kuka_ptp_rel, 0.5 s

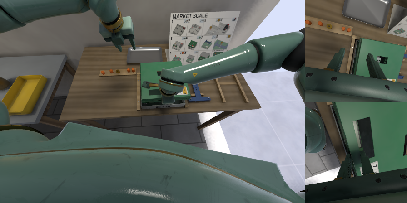R joints 98 11 -114 115 -139 82 -17, 383 4 117, 26 7 -96, 93 25 27, 22. L joints 103 48 -93 111 -132 96 50, 518 205 266, 35 -3 -94, 22 -97 11, 54. Torso joints 352. Base. Camera 123 12 567, 44 8 -90, 19 -98 0

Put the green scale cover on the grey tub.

R: PTP_REL {A1 -1.87, A2 -1.17, A3 -0.47, A4 -0.93, A5 -0.68, A6 -0.23, A7 1.19}
R: GRIP(0.0)
